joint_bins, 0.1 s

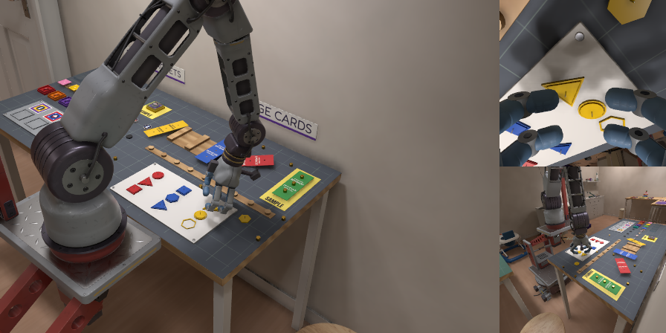R joints 17 39 128 16 32 99, 606 -68 837, -25 24 -94, -67 -74 -1, 38, tips 18 -27 131, 18 27 131, -18 26 130, -18 -26 130. Torso joints 448. Base. Camera -138 -694 1657, 67 46 -58, 59 -80 5

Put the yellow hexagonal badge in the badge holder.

137 132 120 129 132 130 77 128 128 128 128 128 128 128 128 128 128 128 128 128 128 128 128
